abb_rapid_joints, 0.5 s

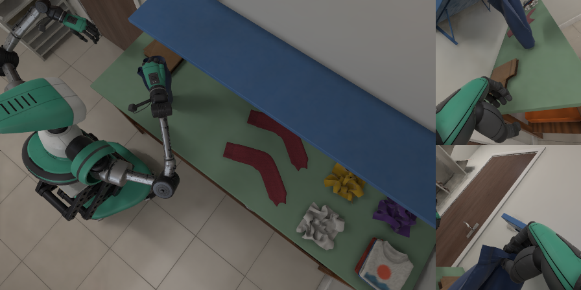R joints 95 71 -28 110 116 -46 -10, 556 -182 348, 49 61 -62, 39 48 78, 0, tips 15 35 122, 21 49 125, 3 47 125, -12 47 122, -27 49 110. L joints 123 77 -76 97 127 -77 -41, 547 282 147, 7 -16 -99, -40 90 -17, 43, tips 15 -18 124, 21 -76 126, 4 -76 125, -13 -76 121, -27 -78 109. Torso joints 64. Base. Camera 267 -744 1219, 21 17 -96, 61 -79 0
T_ROB_R: MoveAbsJ [95.2,70.7,-28.5,110.3,115.9,-45.7,-10.3], vmax, fine, tool0;
T_ROB_R: g_MoveTo 0.0;
T_ROB_R: Set_thumb [14.6,34.8,121.9];
T_ROB_R: Set_index [21.3,49.1,125.3];
T_ROB_R: Set_middle [3.2,46.5,125.3];
T_ROB_R: Set_ring [-12.4,46.9,122.0];
T_ROB_R: Set_little [-27.1,49.3,109.6];
T_ROB_L: MoveAbsJ [123.3,76.7,-76.2,97.4,126.8,-77.5,-40.7], vmax, fine, tool0;
T_ROB_L: g_MoveTo 43.1;
T_ROB_L: Set_thumb [15.1,-17.7,124.1];
T_ROB_L: Set_index [20.8,-75.7,125.6];
T_ROB_L: Set_middle [4.2,-75.9,125.2];
T_ROB_L: Set_ring [-12.5,-76.3,121.3];
T_ROB_L: Set_little [-27.4,-78.4,109.3];
Set_torso [63.8];
Set_base [0.0,0.0,0.0];

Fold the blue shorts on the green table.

T_ROB_R: MoveAbsJ [107.6,67.8,-40.4,122.7,77.2,-46.0,29.9], vmax, fine, tool0;
T_ROB_R: Set_thumb [20.2,66.5,105.9];
T_ROB_R: Set_index [18.1,25.3,112.3];
T_ROB_R: Set_middle [5.5,35.6,118.5];
T_ROB_R: Set_ring [-12.4,46.8,122.0];
T_ROB_R: Set_little [-27.5,49.7,109.6];
T_ROB_L: MoveAbsJ [123.0,76.7,-76.4,97.3,126.8,-77.2,-41.0], vmax, fine, tool0;
T_ROB_L: g_MoveTo 43.3;
T_ROB_L: Set_thumb [14.8,-17.1,124.3];
T_ROB_L: Set_index [20.8,-75.6,125.6];
T_ROB_L: Set_middle [3.8,-76.3,125.0];
T_ROB_L: Set_ring [-12.5,-76.1,121.6];
T_ROB_L: Set_little [-27.1,-77.9,109.1];
Set_torso [65.5];
Set_base [0.0,0.1,0.0];
